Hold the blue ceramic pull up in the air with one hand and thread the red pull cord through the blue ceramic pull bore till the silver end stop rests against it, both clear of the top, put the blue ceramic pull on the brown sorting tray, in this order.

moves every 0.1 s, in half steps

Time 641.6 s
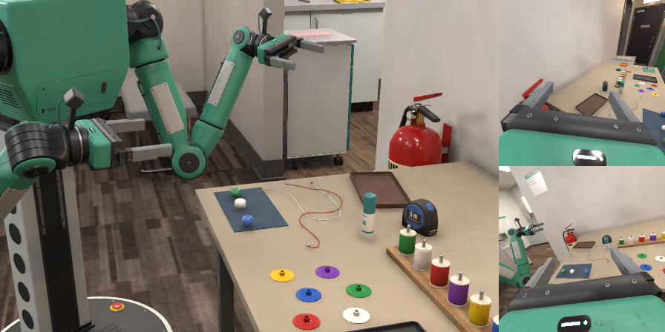C521 R456589521586507551550512414110e352643539 L535581660573507432433522429110e453657674

R498498501 L498498501
L500498502
L502496500500500498500
L506492499501500494500
L511486499505498489500
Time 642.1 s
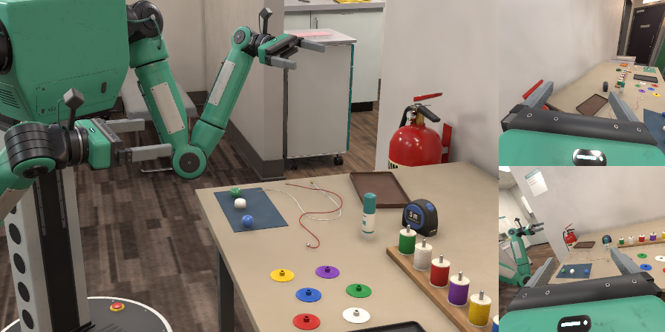C521 R455589521586507551550512414110e352643539 L536580659573506432433523430110e454656674

L516482496508498485500e508500510
L520478493509496482500e509500515
L525472492510496478500e511498513
L528468488511496474500e516496512
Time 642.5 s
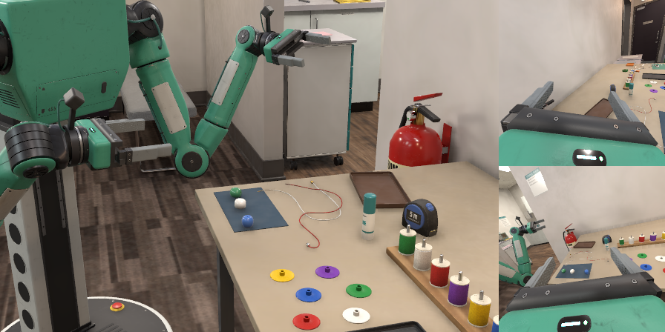C521 R455589521586507551550512414110e352643539 L541576658575500434439537430110e456656676

L530464487514494468500e517496516
L533462483517492465500e518496519
L533458481517492463500e520494519
L532456477520490460500e521492522
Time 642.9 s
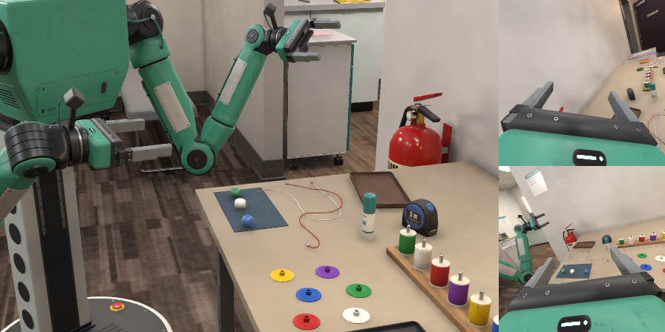C521 R455589521586507551550512414110e352643539 L548568654577488438454559433110e460655680

L531454473523488456500e523492524
L532452471524486452500e526490527
L529452466527484449500e528490530
L526452461530482446500e527488531
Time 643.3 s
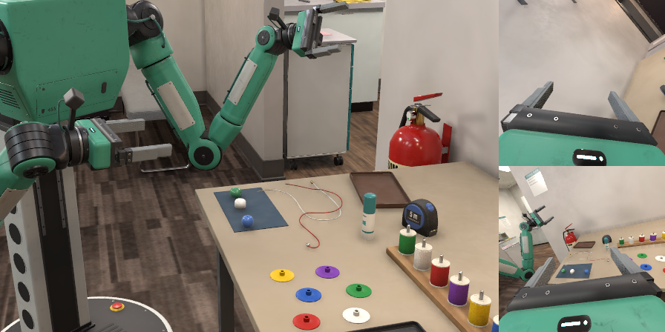C521 R455589521586507551550512414110e352643539 L556558647577472442486581443110e466653686

L521454458530480444500e529486534
L513458454531478440500
L507464448534476438500
L501470445534474436500
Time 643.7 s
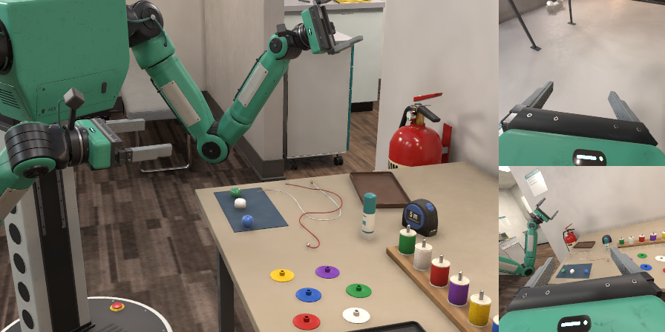C521 R456589521586507551550512414110e352643539 L559549636569453445533588466110e473649694

L494478443535472434500
L484486440534472430500
L476496440532472428500
L467508442533470426500
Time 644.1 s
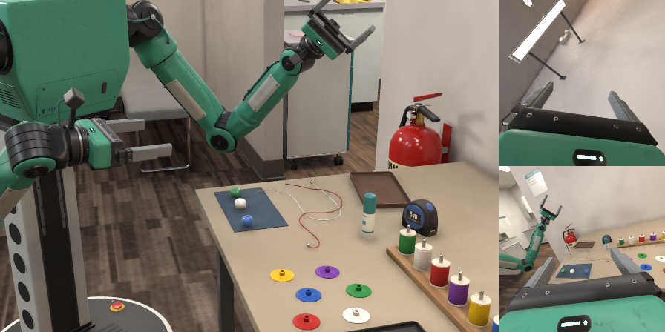C521 R456589521586507551550512414110e352643539 L557547623552435445577564498110e479644703

L457520442529470423500e529470540
L446532443526470418500e533464543
L437540447523472415500e534462537
L421548445523478409500
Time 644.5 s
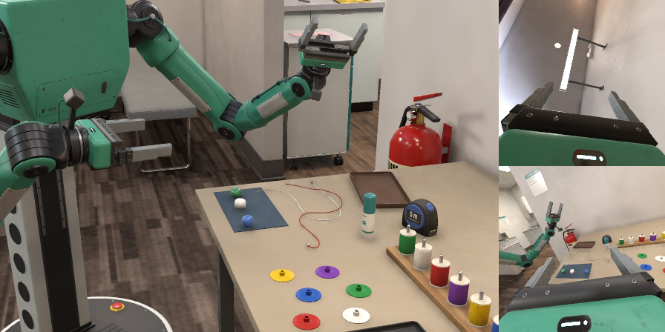C521 R456589521586508551550512414110e352643539 L546554611522424439596507526110e485638711

L402554439520484402500
L391558434520494404500e535468492
L391562434520504410500e532472479
L402564437522510419500e530476470
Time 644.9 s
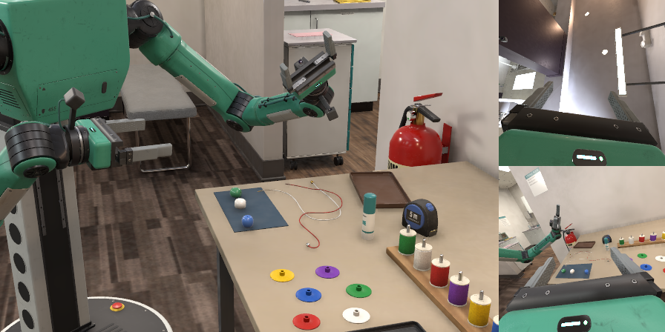C521 R456589521586508551550512414110e352643539 L525567597473434430575440528110e492632711

L417570443525512426500e529478464
L427578445528512429500e528478462
L440586450531514433500e526476461
L457592458532514436500e526476463
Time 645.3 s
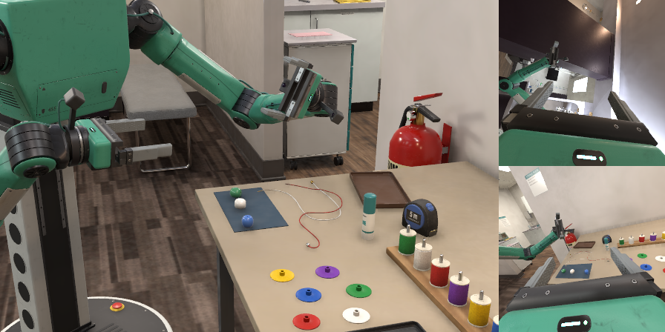C521 R456589521586508551550512414110e352643539 L509584586441472425535407508110e497627704

L471598468534514436500e526476463
L487602476538512439500e523474465
L503600486539510442500e521474466
L516596496541510444500e520474468
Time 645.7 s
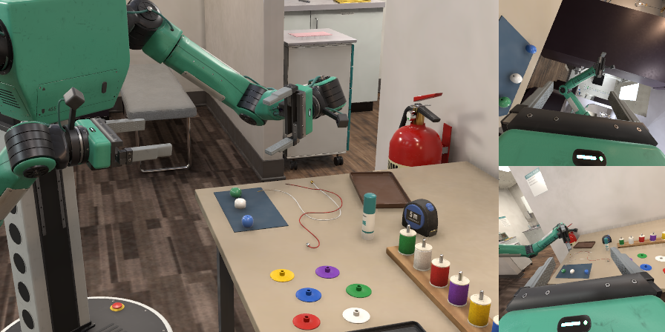C521 R456589521586508551550512414110e352643539 L506607580432521430490402481110e501622697

L526590504542508448500e520474470
L536580511541506452500e518474469
L545570517540504454500e515476471
L552560523540502456500e515476473
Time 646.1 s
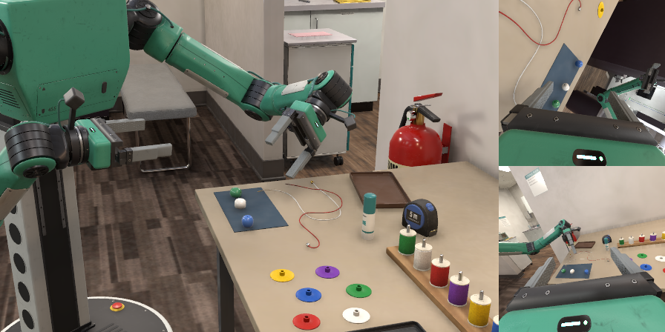C521 R456589521586508551550512414110e352643539 L514625582444563446455422456110e505617692

L557550528539500458500e514476475
L556538530536498464500e512478476
L558528533535498465500e512478476
L556518532533498467500e510478476
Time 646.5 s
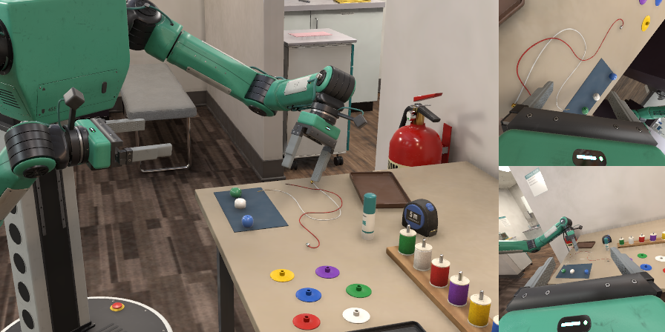C521 R456589521586507551550512414110e352643539 L527634588466588466438452438110e508613688

L552512531530496470500e510480478
L548506532527494474500e509482482
L544500531527494476500e507484481
L536496528521494481500e506486483
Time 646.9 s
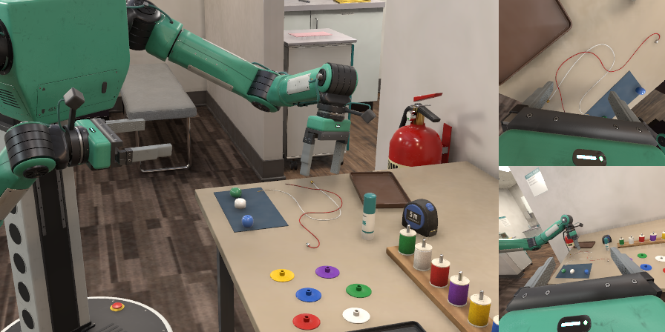C521 R456589521586508551550512414110e352643539 L538636595486598485433479429110e509609684

L534494523519496482500e506486485
L528494521516496485500e503490486
L520492517513496489500e503492488
L517492514511496490500e502492490
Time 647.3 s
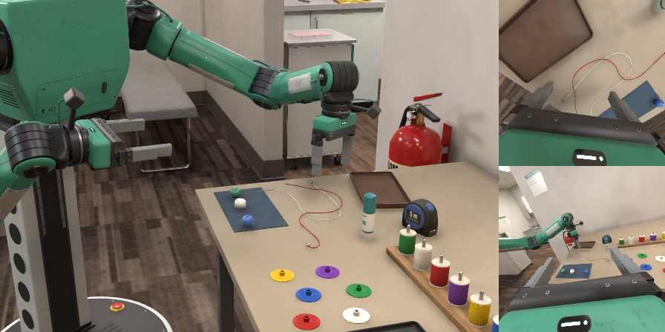C521 R456589521586507551550512414110e352643539 L545635599497600497434496425110e510607683

L510494509506498493500e502494492
L503496505503500497500e499498494
hold
hold
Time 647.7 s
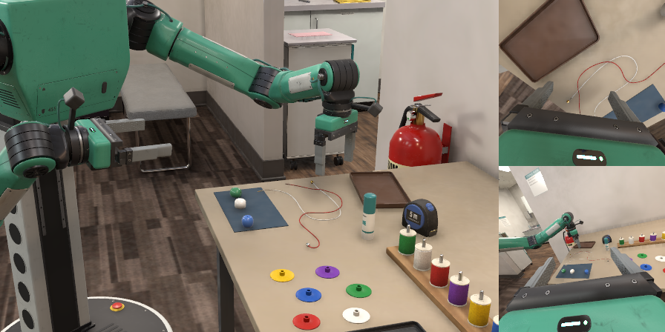C521 R456589521586507551550512414110e352643539 L547635600500600500435500424110e511606682

hold
hold
hold
L497496503
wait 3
L498506501500502500487
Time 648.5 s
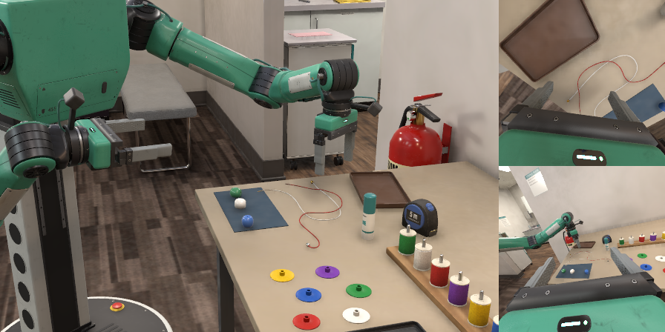C521 R455589521586507551550512414110e352643539 L546635600500600500435500424110e511606682

L500514502500504500460e503492503
L501524502500508500472e508486510
L503530503500512500464e508486510
L503536503500512500500e503496505
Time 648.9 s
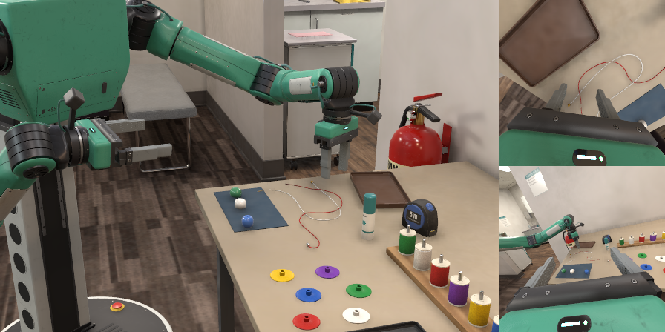C521 R455590521586507551550512414110e352643539 L547640600500600500430500428048e512604685

L503536503498512500469
L501536502498512500500
L501532502500510500494
L500526502
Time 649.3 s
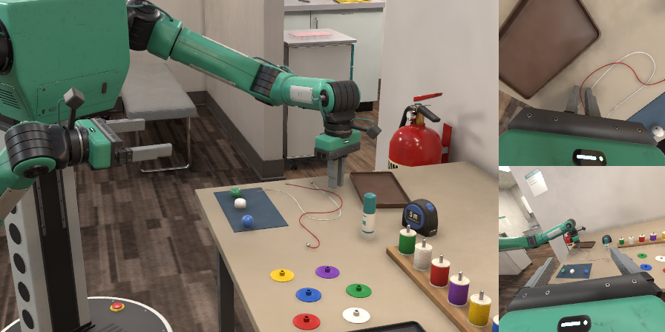C521 R456589521586508551550512414110e352643539 L548648601500600500425500434013e511606686

L500516500500502500500
hold
L498500501
hold
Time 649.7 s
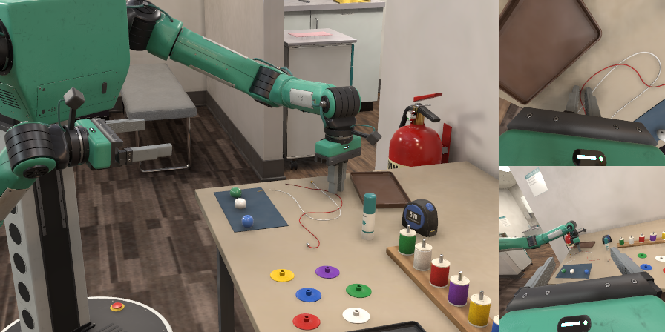C521 R456589521586507551550512414110e352643539 L548650601499600500424500435013e511606686

hold
hold
L498502501
L498506501
L500510502
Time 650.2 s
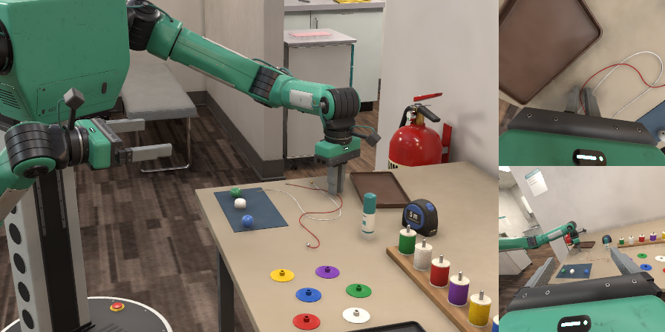C521 R455589521586507551550512414110e352643539 L548651601499600500424500435013e511607686

L500510500
L498510500
L498498501
hold
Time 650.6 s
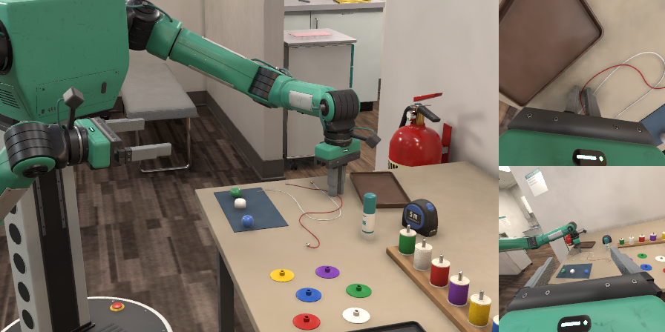C521 R455589521586507551550512414110e352643539 L548652601500600500424500435013e511607686

hold
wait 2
L498498500
L498498500500500500487
hold
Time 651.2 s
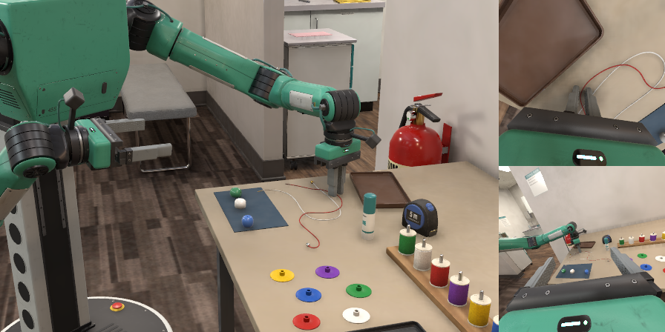C521 R455589521586507551550512414110e352643539 L548652601500600500424500435009e511607686

hold
hold
R500500502500500500496 L498496501
R505504503498500501500 L498488500
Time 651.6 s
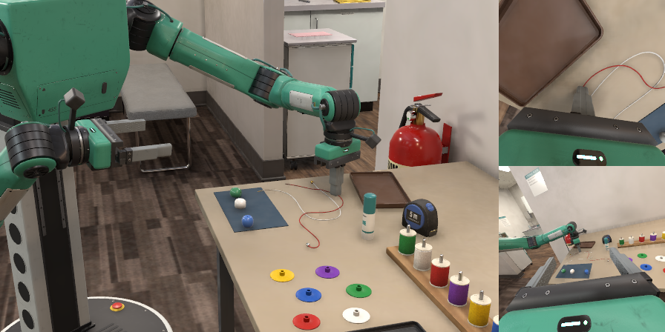C521 R456590521586508551550512414106e352643539 L548652601499600500424500435000e511607686

R516510504497500503491 L497476497497496497500
R526516504495502505500 L491460487493488496500
R533522506493502504492 L485450478489478495500
R537526509492502506500 L479440468483470494500
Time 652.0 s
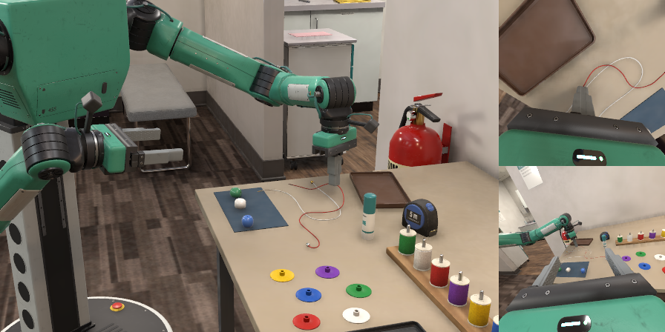C521 R462594522586513550549510413090e354642538 L546643597503600494432498427000e511606686

R535528507492504506491 L475442461479466495500
R537528507492504506500 L470444454477462494500
R537526507492502506492 L464450444476462496500
R537526507492502506500 L461458435474462498500
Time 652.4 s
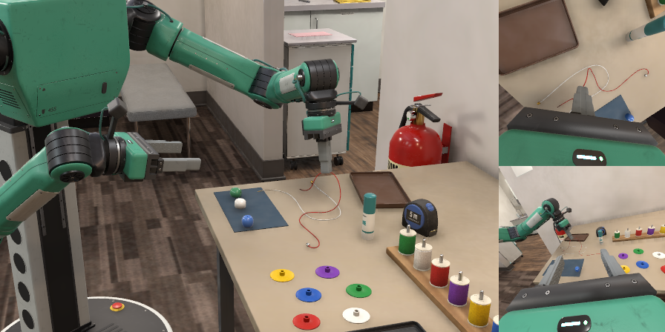C521 R471600523586520548547508412073e358641538 L539632586510597478455485412000e511607684

R537528507492502508491 L455466425474464498500
R537526509492502508500 L453470423475464500500e479526450
R537526507492502506492 L451468422473464502500
R535526507492502506500e529496507 L453470423472466503500
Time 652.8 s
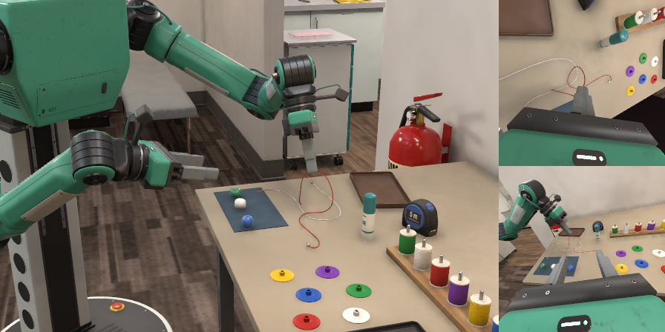C521 R479607524585527545546505411056e362640538 L530626569518591463480467408000e507612675

R537526507492502506491 L453468423472466505500
R539526510492502506500 L453468423470466505500
R537526507492502506492 L453470423469468507500
R535526507492502508500 L451470422469468509500
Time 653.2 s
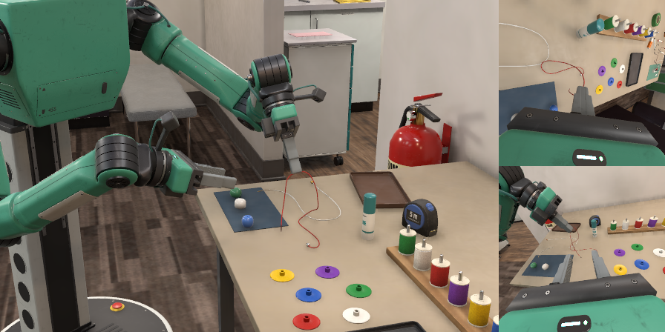C521 R488613526584534543545502411039e368638539 L520619552524583449504447415000e501616664

R535524507492502508492 L453470423469468509500
R535524509492502506500 L453470424469470509500
R529520507495502505500 L456470429471474509500e467510449
R519512505497502503500 L464474444475480508500e479502462
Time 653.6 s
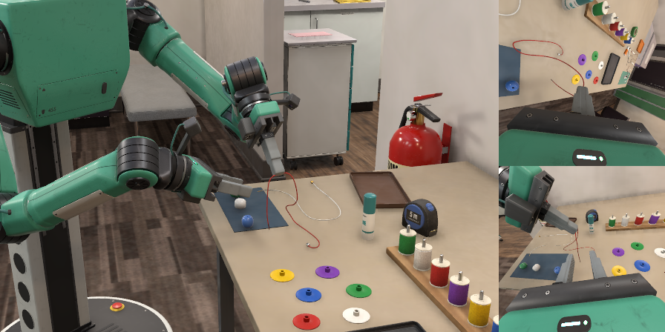C521 R495618527583540540543501410031e373636539 L510613536530573438526431432000e493620652

R509506504 L476482463482486506500e491494477
L487492485e500494492
hold
hold
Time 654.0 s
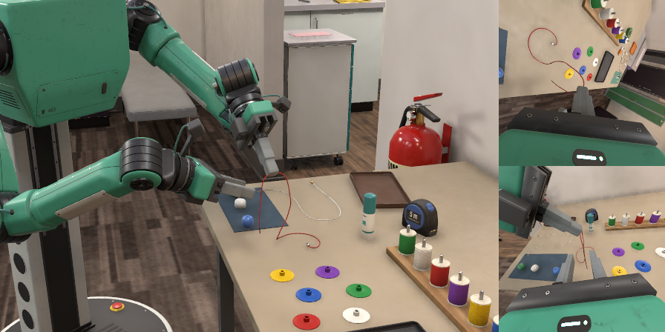C521 R496619527582540540543501410031e374636539 L508612532532570436530428437000e492619649

L500498502
hold
hold
R497496503
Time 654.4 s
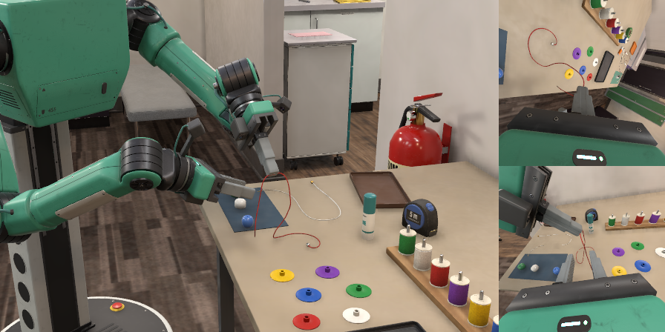C521 R496619527582540540543501410031e374636539 L508612532532570436530428437000e492619649

hold
hold
hold
hold
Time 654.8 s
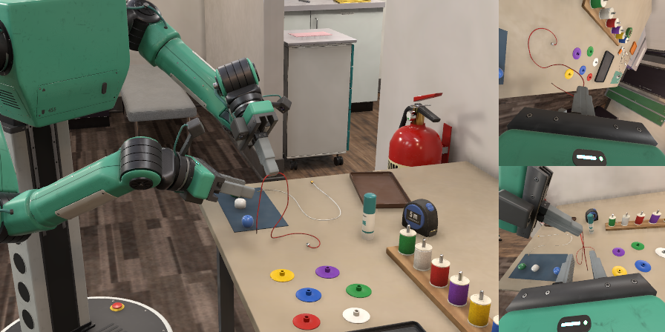C521 R496618527582540540543501410031e374636539 L508612532532570436530428437000e492619649

hold
hold
hold
hold
